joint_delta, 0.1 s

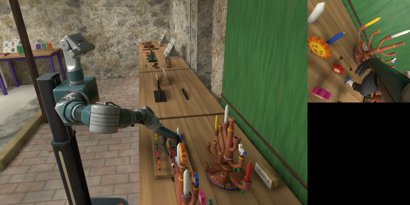R joints 110 46 -125 123 -138 76 -104, 525 -182 105, 10 -40 -91, 99 11 6, 25, tips 15 27 125, 24 66 125, 7 66 125, -10 40 66, -22 39 60. Torso joints 664. Base. Camera 525 -1064 759, -8 91 -40, 100 6 -6

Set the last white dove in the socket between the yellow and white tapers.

R495504497500492497501500t500500500i500500500m500500500r500500500l500500500
